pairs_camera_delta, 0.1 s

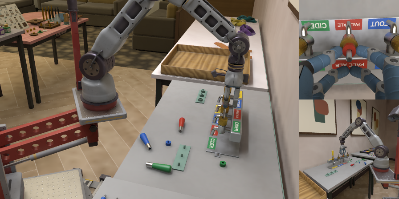R 332 17 1223, -1 89 45, 29 -43 86, 19, tips 18 -17 147, 18 18 146, -18 8 143, -18 -8 143. Base. Camera 700, 2 -89 -45

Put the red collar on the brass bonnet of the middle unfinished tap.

grip=+4 thumb thumb_x=+0 thumb_y=-3 thumb_z=+0 index index_x=+0 index_y=+3 index_z=+0 middle middle_x=+0 middle_y=+3 middle_z=+0 ring ring_x=+0 ring_y=-3 ring_z=+0
